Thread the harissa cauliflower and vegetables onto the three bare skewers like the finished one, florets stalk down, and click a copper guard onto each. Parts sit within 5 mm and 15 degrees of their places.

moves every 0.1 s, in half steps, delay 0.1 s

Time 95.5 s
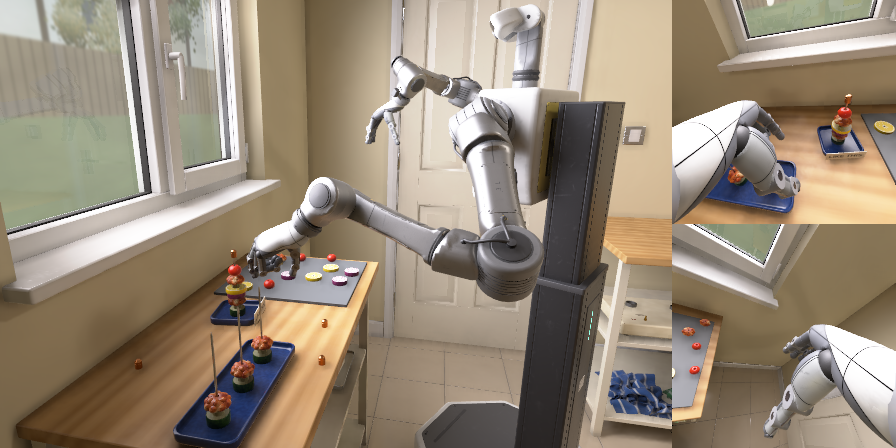C514 R541525643500600500428500569104t509490633i525612635m507613635r489613631e624484683 L465585479492591541598500519043t512490634i516409635m506453580r489457571e572562424

L542526604502540499500
L541526602502540499500
L543526601500540500500
L544526603501540502500
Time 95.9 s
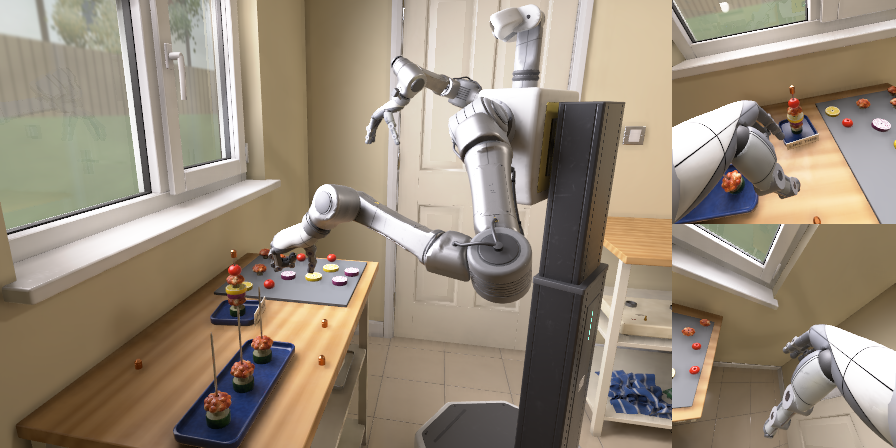C514 R541525643500600500428500569104t509490633i525612635m507613635r489613631e624484683 L474591499504591542600500492043t512490634i516409635m506453580r489457571e569563425

L542526604502538499500
L542526604502538499500
L542526604502540499500
L543526606502540499500
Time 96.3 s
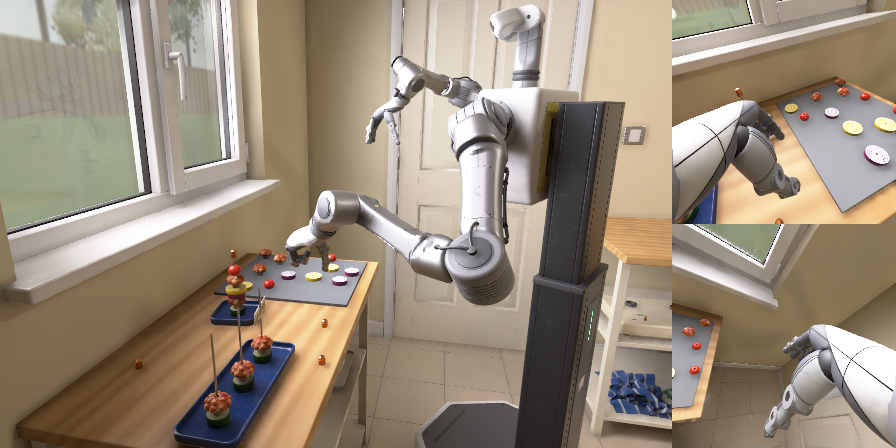C514 R541525643500600500428500569104t509490633i525612635m507613635r489613631e624484683 L483596520515591539594500465043t512490634i516409635m506453580r489457571e561566429

L542526604500540500500
L542526604501540502500
L543526606503540501500
L543526606502538499500
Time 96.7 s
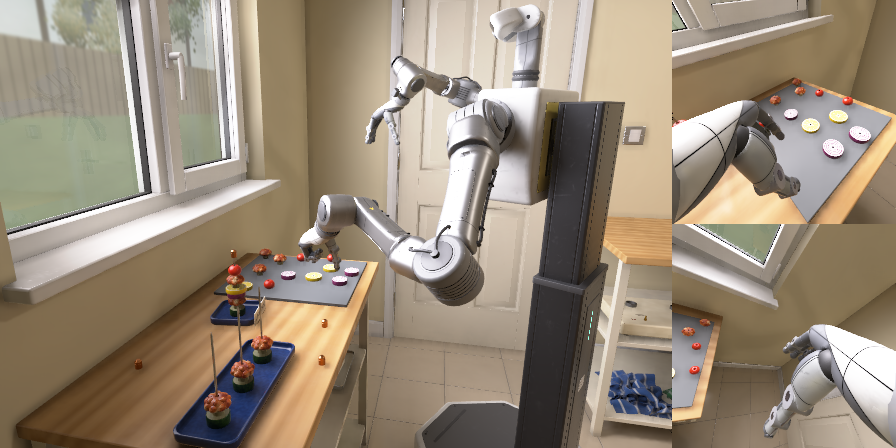C514 R540525643500600500428500569104t509490633i525612635m507613635r489613631e624484683 L492602541525591533580500441043t512490634i516409635m506453580r489457571e549569436

L543526606502538499500
L541526606500540500500e436528577
L543526606500540500500
L542526604500538500500
